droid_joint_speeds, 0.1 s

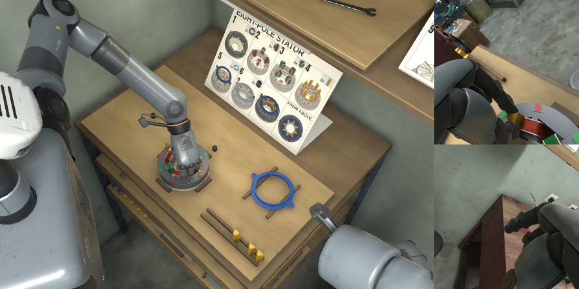R joints 62 84 -34 104 -100 82 -145, 555 -243 494, 0 0 -100, 100 0 0, 71, tips 17 -13 122, 29 105 124, 6 44 75, -13 40 67. L joints 28 90 -68 117 119 -35 -79, 359 296 76, -2 -1 -100, -11 99 0, 1, tips 16 -33 123, 24 -56 125, 6 -45 64, -14 -43 57. Torso joints 863. Base. Camera 241 -393 1200, 17 55 -82, 95 -31 -1

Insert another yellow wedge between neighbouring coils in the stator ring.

[0.00, 0.00, 0.00, 0.00, 0.00, 0.00, 0.00, 0.26, 0.000, 0.000, 0.000, 0.000, 0.000, 0.000, 0.000, 0.000, 0.000, 0.000, 0.000, 0.000, 0.01, 0.03, 0.01, 0.02, 0.02, -0.01, 0.00, 0.98, -0.001, 0.018, 0.001, 0.000, -0.015, 0.001, 0.000, 0.000, 0.000, 0.000, 0.000, 0.000, 0.000, 0.000, 0.000, 0.00]
